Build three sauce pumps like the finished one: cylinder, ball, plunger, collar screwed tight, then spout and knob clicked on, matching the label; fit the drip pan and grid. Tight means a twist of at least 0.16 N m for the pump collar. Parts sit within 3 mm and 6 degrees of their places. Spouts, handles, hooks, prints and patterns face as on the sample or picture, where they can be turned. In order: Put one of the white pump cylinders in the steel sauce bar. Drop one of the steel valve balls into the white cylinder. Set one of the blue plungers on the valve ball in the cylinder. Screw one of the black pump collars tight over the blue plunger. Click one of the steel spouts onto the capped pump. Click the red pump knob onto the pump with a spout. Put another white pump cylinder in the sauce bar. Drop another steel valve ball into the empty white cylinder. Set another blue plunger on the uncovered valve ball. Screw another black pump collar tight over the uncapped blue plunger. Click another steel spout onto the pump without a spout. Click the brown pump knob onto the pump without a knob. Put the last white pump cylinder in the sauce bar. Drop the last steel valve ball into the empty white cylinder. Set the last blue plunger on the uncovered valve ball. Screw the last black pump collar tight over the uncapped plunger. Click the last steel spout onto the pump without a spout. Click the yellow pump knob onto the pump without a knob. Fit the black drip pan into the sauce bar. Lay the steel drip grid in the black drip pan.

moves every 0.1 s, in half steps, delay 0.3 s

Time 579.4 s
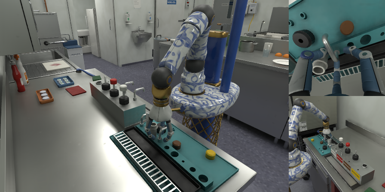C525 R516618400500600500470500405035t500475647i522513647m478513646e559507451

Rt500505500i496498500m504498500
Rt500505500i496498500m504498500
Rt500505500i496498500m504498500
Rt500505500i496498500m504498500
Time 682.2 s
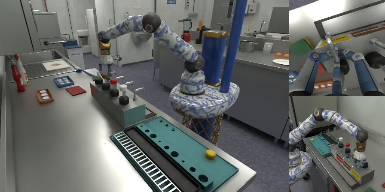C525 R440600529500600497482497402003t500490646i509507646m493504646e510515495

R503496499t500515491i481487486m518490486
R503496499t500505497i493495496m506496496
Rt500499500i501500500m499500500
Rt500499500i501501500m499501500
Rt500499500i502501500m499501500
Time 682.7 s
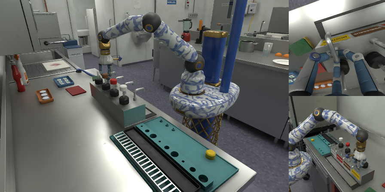C525 R440600529500600497482497402004t500489646i509507646m493504646e510515495

Rt500499499i502501499m499501499
Rt500495499i505503500m495504499
Rt500488499i510505500m488508499
Rt500484500i513506500m485509500
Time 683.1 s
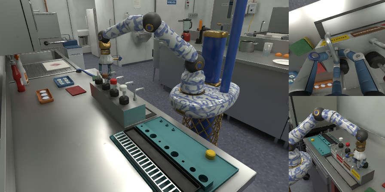C525 R440599529500600497482497402009t500487647i511508646m490505647e510515495

Rt500489501
Ri506503501
Rm497502501
hold
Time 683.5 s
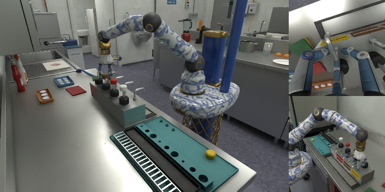C525 R440599529500600497482497402036t500472646i522513646m478513646e510515495

Rm498501501
hold
R500502500m498502501
hold
R500498500
R500480500m498502501e501498496
R500456500t500498500i502501500m495503501e506492496
R500440500t500497500i503502500m497502500
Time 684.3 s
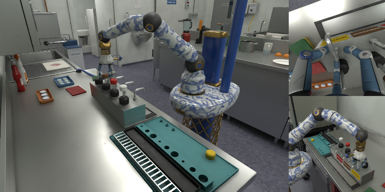C525 R441599529500600497482497402041t500471647i525514647m476514647e510515495

R504434495m498501500
R520438478
R537446455500498500500
R555466431
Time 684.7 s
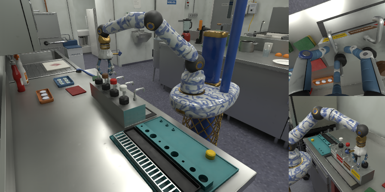C525 R441588529500600497482497402047t500469647i527516647m472517647e513512495

R566486421501496498500e573454462
R571502414e576460466
R569508413499496497500e577462474
R571510414499496497500e574466486
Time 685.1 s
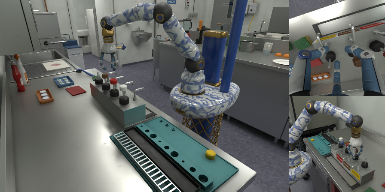C525 R452580516499600498483497401048t500468647i527516647m472517647e527502489

R570510416501496498500e575468495
R571512414501494498500e571472505
R570510416501494498500e566476513
R570510416
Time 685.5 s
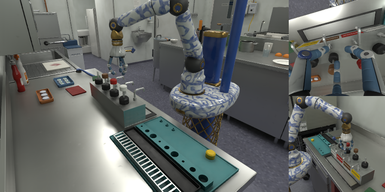C525 R467582497499600498486498401048t500468647i527516647m472517647e544494485

R568510415499496497500
R568510415498494499500
R570508416500494500500
R570508416501494498500
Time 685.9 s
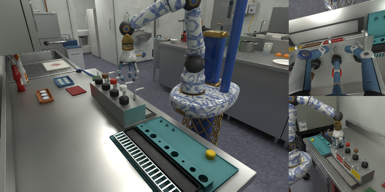C525 R482584479500600498489498401048t500468647i527516647m472517647e557489490

R568510415501494498500
R568510415501494498500
R569508418
R569508418498496499500
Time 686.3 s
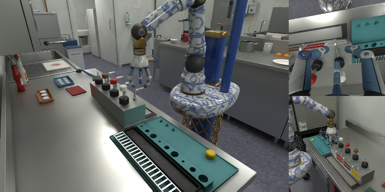C525 R498586461500600499493499400048t500468647i527516647m472517647e563487495

R569508418498494499500
R568510415499494497500
R568510415499494497500
R568510415500494500500e517508457
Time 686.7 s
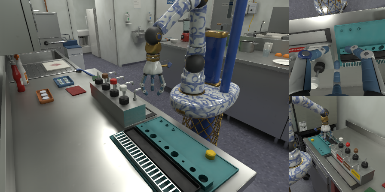C525 R513588443499600499497499400048t500468647i527516647m472517647e566487494

R568508415e521510452
R568510415498496499500e522512451
R568510415499496497500
R568512415499494497500
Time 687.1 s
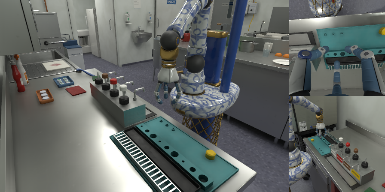C525 R528591424499600500501500400048t500468647i527516647m472517647e569489484

R568516415
R565524418500496500500
R564530420
R561540421498496499500
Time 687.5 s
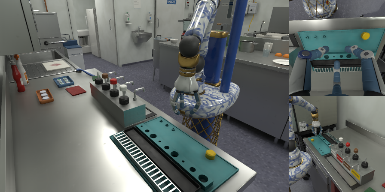C525 R544593406500600500504500400048t500468647i527516647m472517647e574493472

R557552426
R546568439498498499500
R534580453498498499500e521546442
R518572475
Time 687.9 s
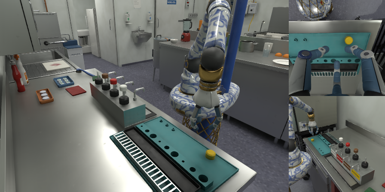C525 R558602389500600501507501400048t500468647i527516647m472517647e579501458

R506552490
R498526499
hold
R497500501
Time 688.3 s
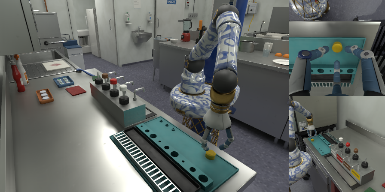C525 R563617383500600501508501400048t500468647i527516647m472517647e582509448

hold
hold
hold
R501518498
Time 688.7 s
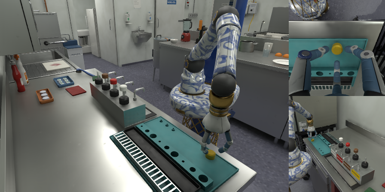C525 R563618383500600500508500400048t500468647i527516647m472517647e582509448

R499536497t500503500i498498500m503498500
R499538497t500505499i494496498m507496498
R500528500t500502500i498498500m502498500
R500516500
hold
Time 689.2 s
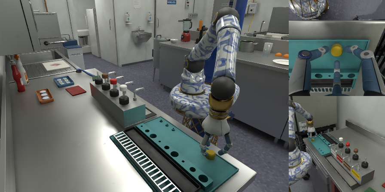C525 R563623383500600500508500400046t500470647i527516647m473516647e582512445

hold
Rt500503500i497498500m503498500
Rt500508500i495497500m505497500
Rt500511500i495497500m505497500
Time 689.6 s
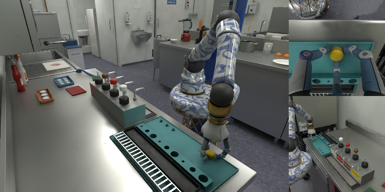C525 R563626382500600500508500400042t500471647i525514647m475514647e582513444

Rt500505500i495497500m505497500
Rt500501499i498499499m502499499
Rt500506496i490493495m510495495
Rt500513494i482489491m517491491
Rt500518492i477487487m521488488
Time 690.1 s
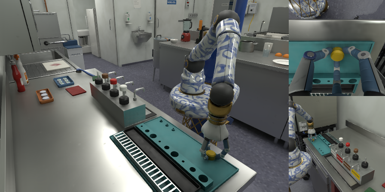C525 R563626382500600500508500400033t500477648i522513648m479512648e582513444

Rt500512495i484491492m514492493
hold
Rm514493494
hold
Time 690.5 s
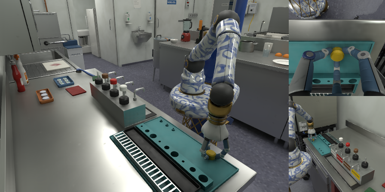C525 R563626382500600500508500400030t500478646i521512647m480511646e582513444

hold
R496478505
R489456513
R469448535
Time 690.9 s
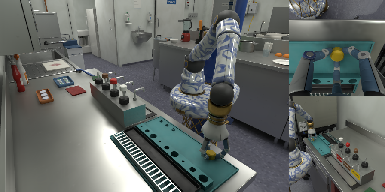C525 R563626382500600500508500400030t500478646i521512647m480511646e582513444

R448450555
R437456567t500512495i483489492m515492493
R433462572t500514494i481488490m517491491e478462551
R430464573t500516493i479487489m519490490
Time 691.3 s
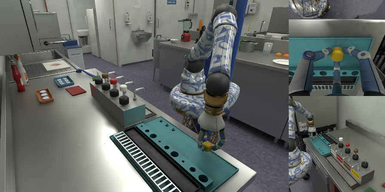C525 R556616389500600500508500400030t500478646i521512647m480511646e578505452

R432464574502498501500i478486488m520489490
R430464573
R430464573
R431464572
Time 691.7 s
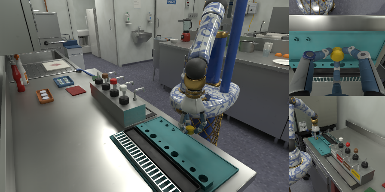C525 R542608405500600499508499400030t500478646i521512647m480511646e573497464

R431464572
R431464572
R431464572
R431466572
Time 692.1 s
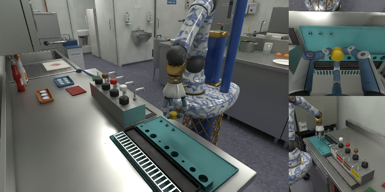C525 R526600420500600500509500400030t500478646i521512647m481511646e567492475

R431466572
R431464572
R431464572
R431464572
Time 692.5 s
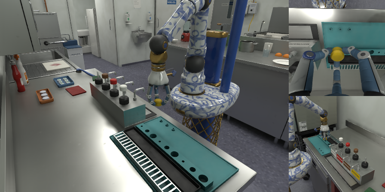C525 R511592436500600500509500400030t500478646i521512647m481511646e564489484

R431464572
R431464572e488500502
R431464572e484502496
R432466570e479504494
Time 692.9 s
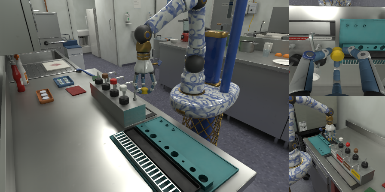C525 R496584451501600500509500400030t500478646i521512647m481511646e561489488

R431466572e472508489
R430464573499500502500e468510488
R431464572t500515494i480488490m517491492
R431464572t500513495i482489491m515492493
